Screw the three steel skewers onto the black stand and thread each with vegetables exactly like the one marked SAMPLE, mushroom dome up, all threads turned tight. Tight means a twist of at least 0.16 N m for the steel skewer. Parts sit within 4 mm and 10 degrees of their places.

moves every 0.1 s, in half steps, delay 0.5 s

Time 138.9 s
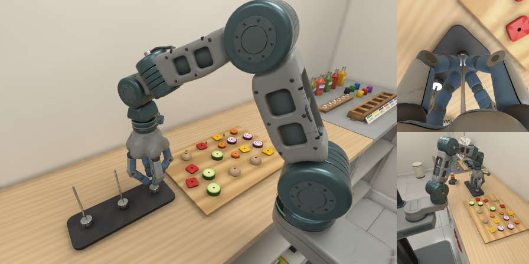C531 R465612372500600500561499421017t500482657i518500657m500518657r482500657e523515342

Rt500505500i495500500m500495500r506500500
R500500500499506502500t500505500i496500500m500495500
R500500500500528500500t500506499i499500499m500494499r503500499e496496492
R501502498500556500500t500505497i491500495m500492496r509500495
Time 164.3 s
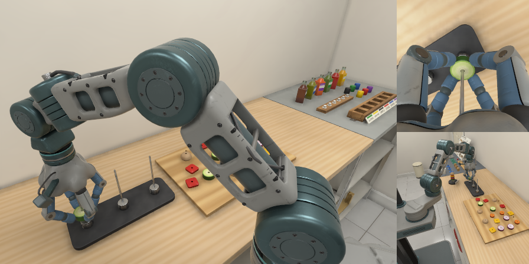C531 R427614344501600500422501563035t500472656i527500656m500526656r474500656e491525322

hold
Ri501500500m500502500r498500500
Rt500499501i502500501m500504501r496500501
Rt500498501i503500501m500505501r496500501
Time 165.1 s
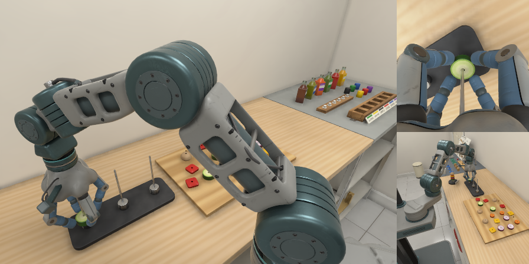C531 R427617344500600500422500563042t500468656i531500656m500530656r470500656e491526322

R500468500r499500500
R503442499
R503420499
R500404500
R502404501
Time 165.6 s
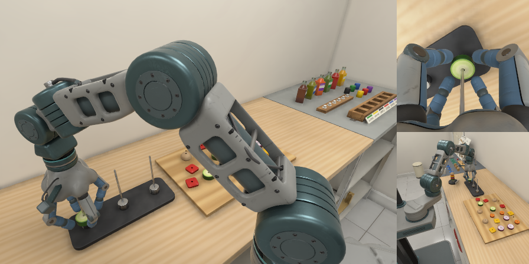C531 R427617344500600500422500563050t500466657i534500657m500534657r466500657e491526322

R515420501500498500500
R533442502500496500500t500501500i498500500m500498500r501500500
R566466501500490500500i499500500m500499500
R589484501501482498500e577452482
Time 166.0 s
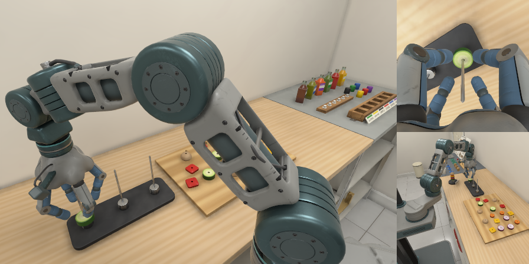C531 R427605344500600500422500563050t500466657i535500658m500534658r465500657e494523321

R601494503499480497500e582458481
R596498506499482497500
R580504515499488497500
R564510522499490497500
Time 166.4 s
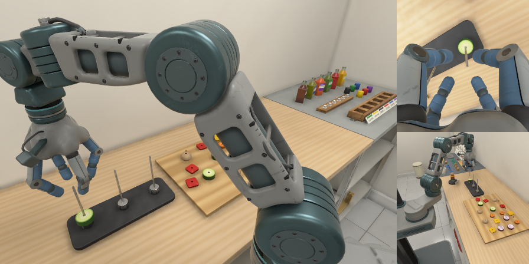C531 R430588344499600500421499562050t500466657i534500658m500534658r465500657e499519320

R567524533501486498500
R577534541500482500500
R585540546500480500500
R585542548501480498500
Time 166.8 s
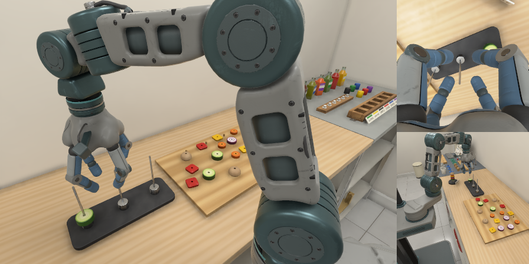C531 R450586345499600500414499551048t500466657i534500658m500534658r466500657e516510316

R582544549501480498500
R581544551500480500500
R579544557500482500500
R575542562501482498500
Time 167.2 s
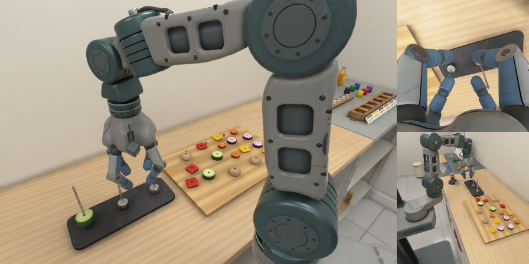C531 R465590351499600500409499542048t500466657i534500658m500534658r466500657e527507317

R569542568501482498500
R565542573500482500500
R556538574500484500500
R547534570501486498500
